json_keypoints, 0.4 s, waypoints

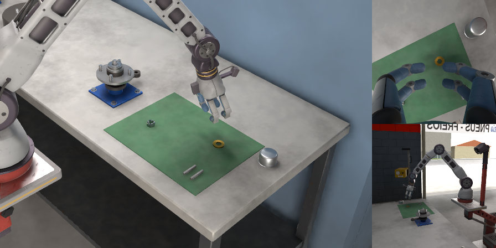R 814 -246 105, 23 -10 -97, -40 -92 0, 30, tips 18 -23 130, 18 23 131, -18 24 131, -18 -23 131. Base. Camera -210 -1051 1049, 59 53 -61, 70 -72 5
{"arm": {"points": [786.2, -234.2, 220.9, 823.6, -223.3, 104.6, 803.7, -269.0, 104.7], "thumb": [18.1, -22.7, 130.3], "index": [18.4, 23.2, 130.5], "middle": [-18.4, 23.5, 130.9], "ring": [-18.4, -23.3, 130.8]}, "base": [0.0, 0.0, 0.000]}

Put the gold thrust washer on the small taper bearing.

{"arm": {"points": [817.3, -271.2, 152.6, 827.5, -248.4, 32.7, 806.2, -293.2, 32.6], "thumb": [18.1, -22.6, 130.4], "index": [18.4, 22.9, 130.5], "middle": [-18.4, 23.9, 130.9], "ring": [-18.4, -23.6, 130.9]}}
